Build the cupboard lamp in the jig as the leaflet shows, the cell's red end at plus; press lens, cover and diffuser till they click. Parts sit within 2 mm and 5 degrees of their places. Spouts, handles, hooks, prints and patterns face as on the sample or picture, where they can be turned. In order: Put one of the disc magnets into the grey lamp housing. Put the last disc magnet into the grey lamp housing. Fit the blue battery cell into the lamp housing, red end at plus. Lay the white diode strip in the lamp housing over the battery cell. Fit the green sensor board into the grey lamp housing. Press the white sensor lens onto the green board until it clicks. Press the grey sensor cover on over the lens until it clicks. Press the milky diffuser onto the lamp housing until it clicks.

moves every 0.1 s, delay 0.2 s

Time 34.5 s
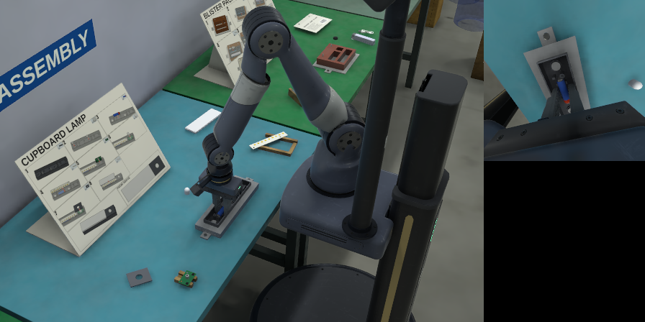C539 R489801558503600506412500547019e516664560

R501488501
R501492501
hold
hold
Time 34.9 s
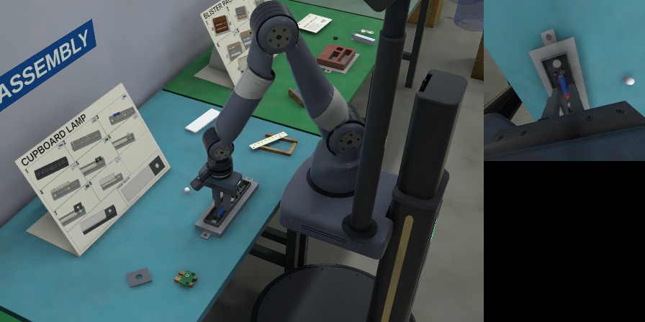C539 R489796558503600506412500547019e521660560

hold
R501492503500500500523
R503485508500501500500
R509479521499504500500
R516479536499507500500
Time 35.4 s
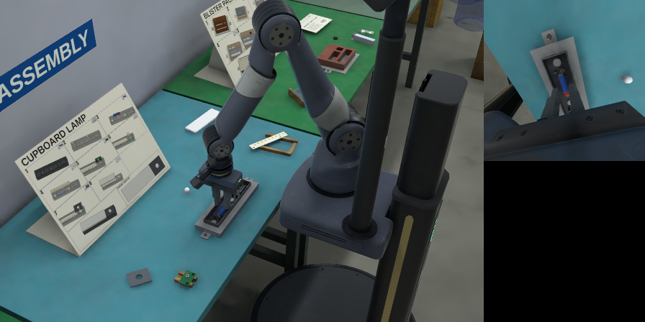C539 R489794559503600506412500547025e522659561

R522482550499509501500
R525487558499511501500
R527492563499513501500
R527496563499514501500
